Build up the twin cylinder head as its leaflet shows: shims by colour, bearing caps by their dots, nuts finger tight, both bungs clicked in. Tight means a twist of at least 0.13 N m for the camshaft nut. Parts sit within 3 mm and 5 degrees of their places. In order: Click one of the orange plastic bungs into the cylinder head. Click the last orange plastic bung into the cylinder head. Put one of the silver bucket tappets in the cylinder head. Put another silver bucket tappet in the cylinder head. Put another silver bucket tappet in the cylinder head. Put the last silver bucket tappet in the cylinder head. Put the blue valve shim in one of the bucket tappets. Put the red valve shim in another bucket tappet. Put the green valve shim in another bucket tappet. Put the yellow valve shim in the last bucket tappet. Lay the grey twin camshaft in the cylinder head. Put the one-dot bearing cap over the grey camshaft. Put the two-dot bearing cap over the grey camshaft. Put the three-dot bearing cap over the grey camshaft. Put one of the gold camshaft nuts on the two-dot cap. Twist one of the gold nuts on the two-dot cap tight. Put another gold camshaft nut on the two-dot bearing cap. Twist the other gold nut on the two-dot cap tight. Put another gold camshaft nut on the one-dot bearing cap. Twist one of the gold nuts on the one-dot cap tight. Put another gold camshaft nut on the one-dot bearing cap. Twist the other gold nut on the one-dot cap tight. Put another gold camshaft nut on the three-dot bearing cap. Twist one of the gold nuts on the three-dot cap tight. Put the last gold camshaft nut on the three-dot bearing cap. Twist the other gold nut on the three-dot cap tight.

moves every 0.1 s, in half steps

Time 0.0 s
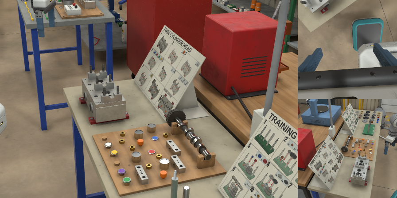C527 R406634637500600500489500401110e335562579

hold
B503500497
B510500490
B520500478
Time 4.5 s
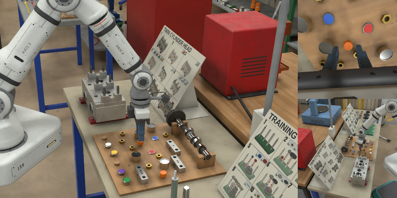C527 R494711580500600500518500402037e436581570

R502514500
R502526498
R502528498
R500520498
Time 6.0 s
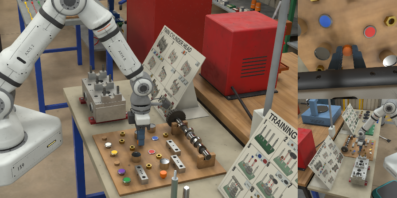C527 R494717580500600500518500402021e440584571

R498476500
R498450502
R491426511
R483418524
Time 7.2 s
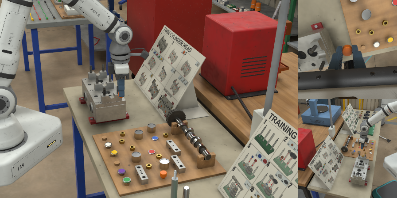C527 R474681609500600499518499402021e408568575

R440464588
R438470590
R438474592
R436480592
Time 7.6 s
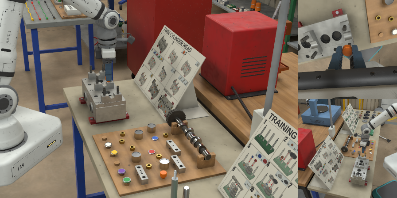C527 R461675627500600500518500402021e401566578

R437488594
R437496594
R438510592
R440524590
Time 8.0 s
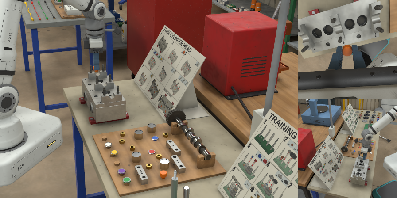C527 R449673647500600500518499402021e398567584

R445548579
R455566566
R472570540
R488558518
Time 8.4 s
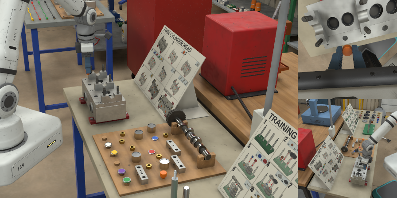C527 R439685660500600500518500402021e400572596

R498534504
hold
hold
hold
hold
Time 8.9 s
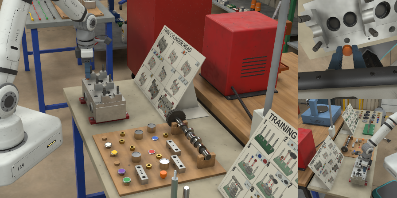C527 R439689661500600500518500402021e402573598

R506514501
R510528503
R508532503
R504524502
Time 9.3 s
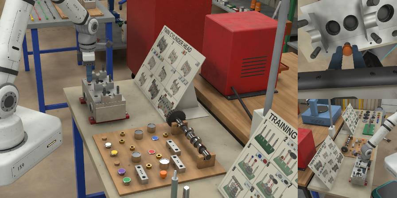C527 R441694661500600500518500402021e404575601

R500514500
R500510500
R500506500
hold
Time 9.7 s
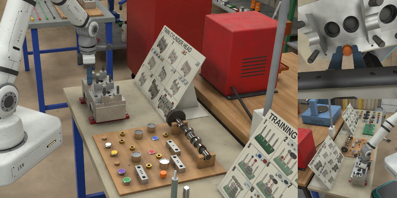C527 R441696661500600500518500402021e404576602

hold
R500508500
R500514500
R500518500
R500520500
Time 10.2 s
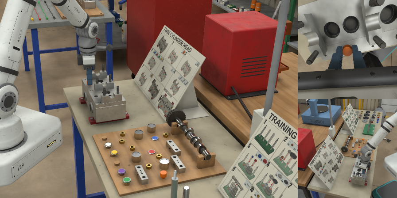C527 R441697661500600500518500402021e405576603

R500518500
hold
hold
R500504500
R500500500
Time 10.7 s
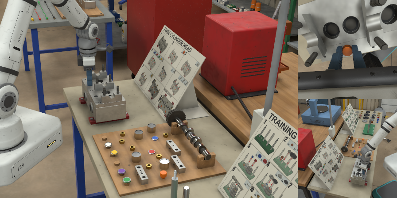C527 R441698661500600500518500402021e405576603

R500498500
R500496500
hold
hold
R500498500
R500500500500500500514
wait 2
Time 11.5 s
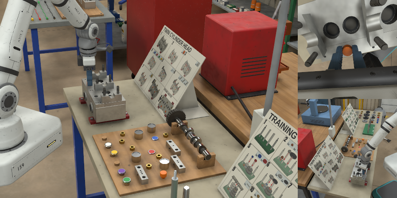C527 R441698661500600500518500402025e405576603

hold
hold
hold
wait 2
R500474500
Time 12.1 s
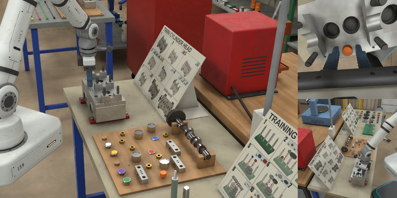C527 R441698661500600500518500402035e405576603

R500448498
R505420491
R512408480500498500500
R524408461500496500500
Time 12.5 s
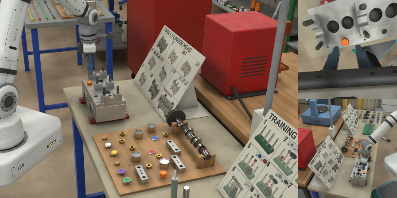C527 R442681658500600500519500402035e401572595

R533418442
R543438424500498500500
R552458413498496500500
R555478405498496500500
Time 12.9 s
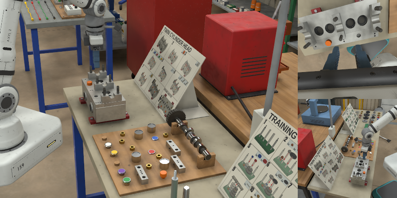C527 R452669642500600500521500402035e398567582

R557492405
R557504403500498500500
R557510403498496498500
R557518403498496498500
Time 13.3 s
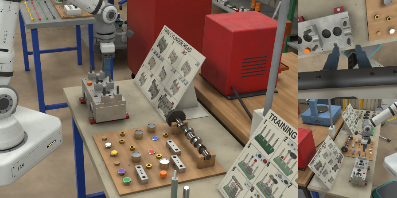C527 R463670622500600500523500403035e398565574

R557522403498496498500
R555526403498496500500
R555530405500496500500
R555532407500496498500
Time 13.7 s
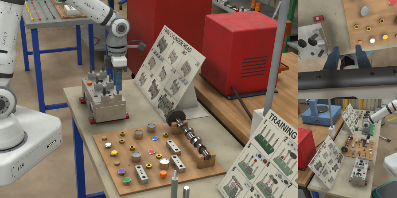C527 R474675602499600501526501403035e402566571

R555536405498496498500
R555538407498496498500
R555540407
R555542407498496500500
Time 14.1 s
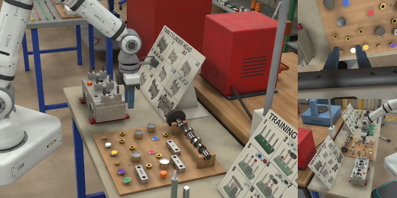C527 R485683583500600501528501404035e411568567

R555544407
R554546409498496498500
R554546409500496498500
R552546411500496498500
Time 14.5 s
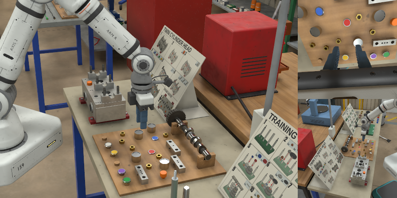C527 R496692564500600501531501405035e423573562

R554550411
R552552411498496498500
R550552411
R550552413
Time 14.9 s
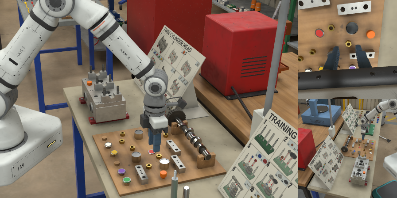C527 R506702545500600501533501406035e436580554

R549552418498498500500
R537548435
R525538457
R512520480500498498500
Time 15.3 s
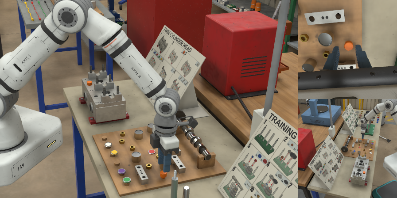C527 R513711533500600500534500406035e446589547

hold
R500500500
hold
R500502500
R498514500
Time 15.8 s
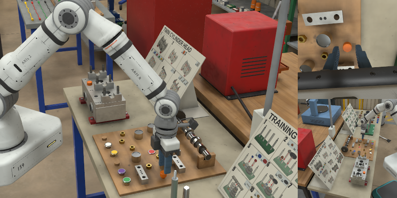C527 R514711533500600500535500406035e447590547

R494526499
R494528499
R498522500
R500510500
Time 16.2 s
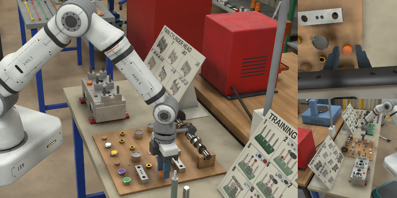C527 R513716533500600500535500406035e449592546

hold
hold
R500500500500500500466
hold
hold
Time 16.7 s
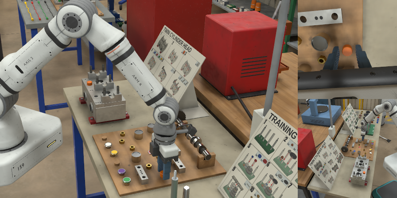C527 R513717533500600500535500406034e449592546

hold
hold
hold
hold
hold
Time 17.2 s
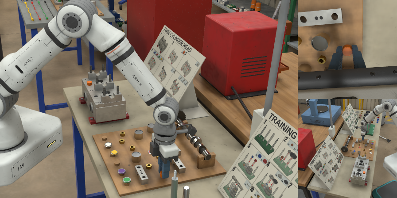C527 R513717533500600500535500406021e449592546

R498476500
R497452504
R485436524
R469438548
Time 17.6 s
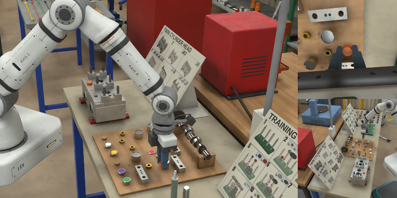C527 R511707536500600500535500406021e444588548

R456442570
R449448583
R446452589
R444454589
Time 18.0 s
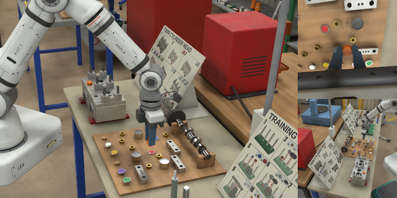C527 R500697553500600500535500406021e432578556

R444456589
R444458591
R442460591
R442460591
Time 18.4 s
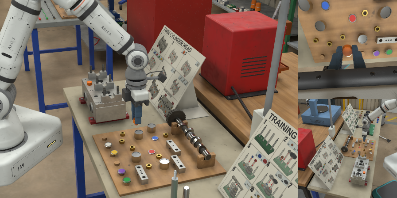C527 R489688572500600500535499406021e419571563

R442462591
R443466593
R443468595
R443470595
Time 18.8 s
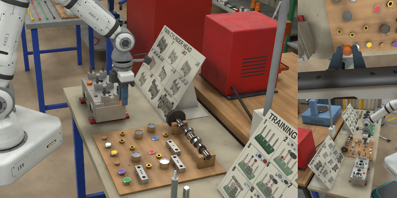C527 R477681591501600499535499406021e407567568

R441474596
R441478596
R441482596
R441486598
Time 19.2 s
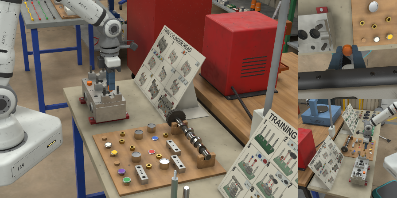C527 R465677611501600499535499406021e400565571

R441496598
R441508598
R446532589
R455552576
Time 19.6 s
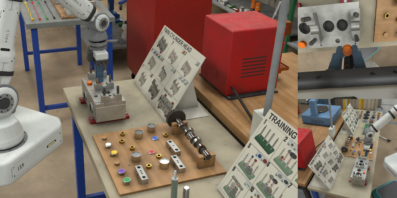C527 R453680630501600499535499406021e398566577

R470560550
R487554524
R497534506
hold
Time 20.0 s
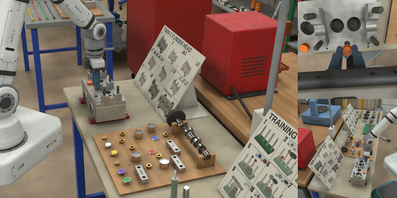C527 R450689635500600500535500406021e403569585

hold
hold
R498516500
R496530500
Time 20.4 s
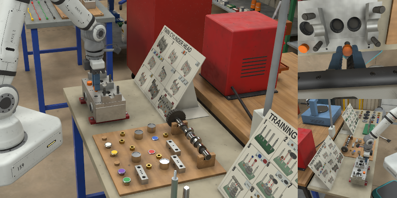C527 R450691635500600500535500406021e403569585

R496532500
R498522500
R498514498
R500510500
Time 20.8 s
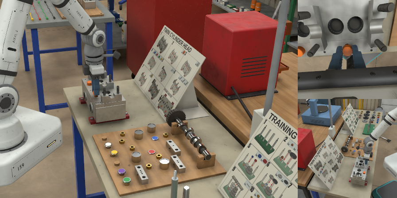C527 R450696635500600500535500406021e405570588

R500506500
hold
hold
R500508500
R500514500
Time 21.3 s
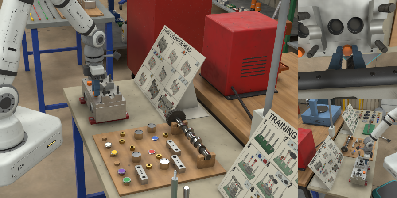C527 R450696635500600500535500406021e406570588

R500518500
R500520500
hold
hold
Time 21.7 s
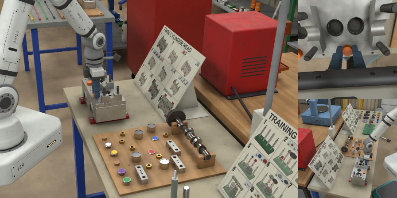C527 R450698635500600500535500406021e407571589

hold
R500504500
R500500500
R500498500
R500496500
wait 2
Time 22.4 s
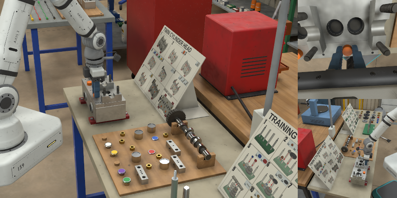C527 R450698635500600500535500406021e406571589

R500498500
R500498500500500500514
R500500500
hold
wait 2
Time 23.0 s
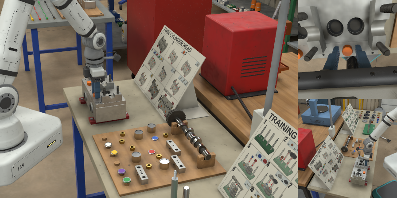C527 R450698635500600500535500406035e407571589

hold
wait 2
R500476500
R500450500500500500510
R505424493
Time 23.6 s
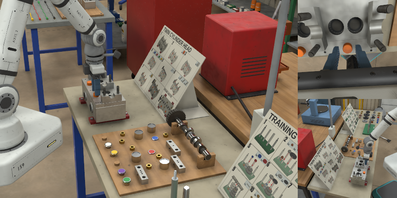C527 R450693635500600500535500406036e404570587

R516416484
R536424465
R554444447
R569476433
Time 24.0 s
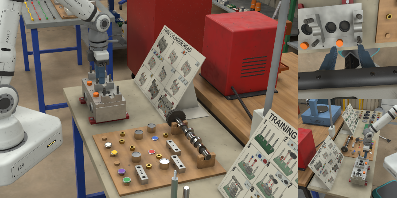C527 R456678628500600500535500406045e399566578

R572506427
R572530427
R570544429
R567554434
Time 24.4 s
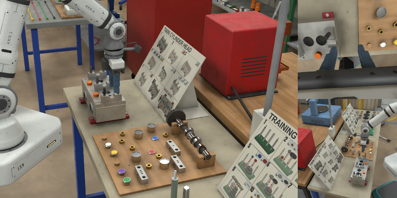C527 R471682613500600500535501406045e407568576

R565558436
R561564438
R557570441
R554576445
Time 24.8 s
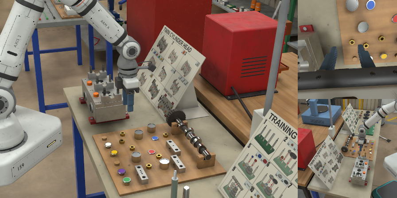C527 R484695600500600500535500406045e421573576

R549576452
R532566466
R518550482
R507528493
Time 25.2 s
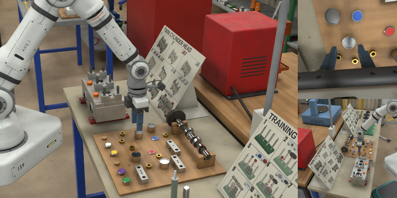C527 R491709593500600500535500406045e433580576

hold
hold
hold
R504514500
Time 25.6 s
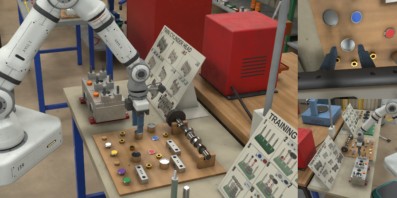C527 R491710592500600500535500406045e434580576

R508528499
R508530499
R502520500
R498510500
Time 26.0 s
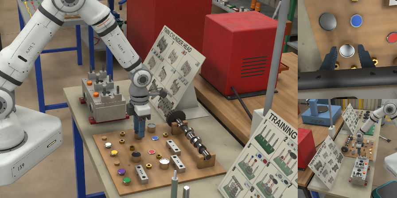C527 R493715592500600500535500406045e438583577

hold
hold
R500500500500500500460
R500500500500500500460
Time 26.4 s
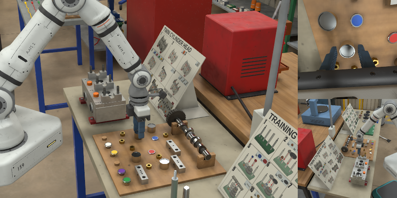C527 R493716592500600500535500406043e438584577

R500500500500500500460
R500498500500500500466
hold
hold
hold
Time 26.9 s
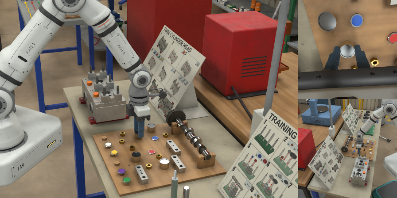C527 R493716592500600500535500406032e438584577

R500476500
R498452500500502500500
R495428509500510500500
R488416520500520500500
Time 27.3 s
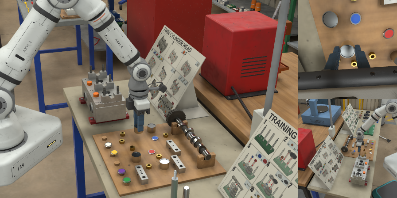C527 R492707593500600500532500405032e433579576

R480410537500532500500
R470412550500540500500
R463420565500544502500
R461428575500546502500
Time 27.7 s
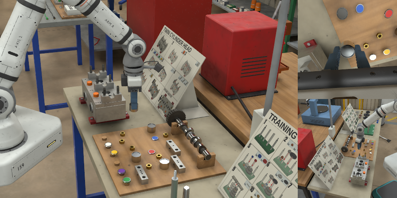C527 R487689603500600500506500400032e419572576

R455440582500550500500
R450448587502552500500
R448458589502554502500
R448464591502554502500
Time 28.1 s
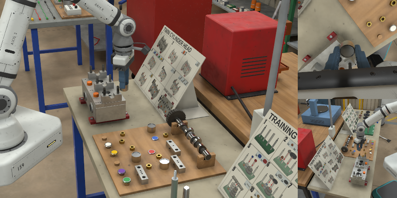C527 R477678620500600500469500405032e410569579

R449472595500554502500
R447476595500554500500
R445484597502554500500
R445490597502554500500
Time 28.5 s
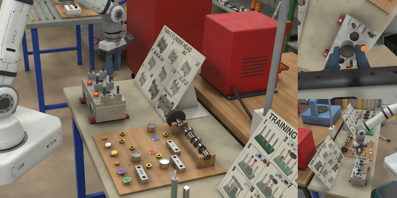C527 R466673640501600499435500424032e406570585

R445498597502550502500
R445504597500548502500
R445514595500546500500
R448528589502542500500
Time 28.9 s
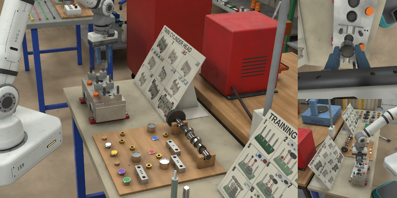C527 R455674660500600499413500451032e405573595

R463550565502530500500
R480566537502518502500
R493566513500510502500
R498554502500504500500
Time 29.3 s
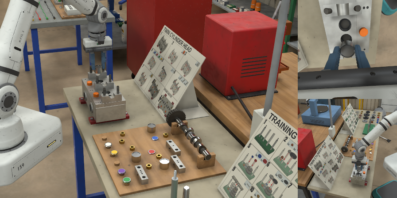C527 R449686670500600500406499465032e407577604

R500530498
hold
hold
hold
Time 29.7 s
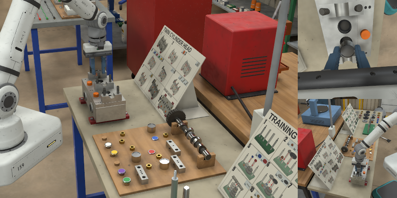C527 R449690670500600500406500466032e408578606

R504514502
R506530501
R504534500
R502526498
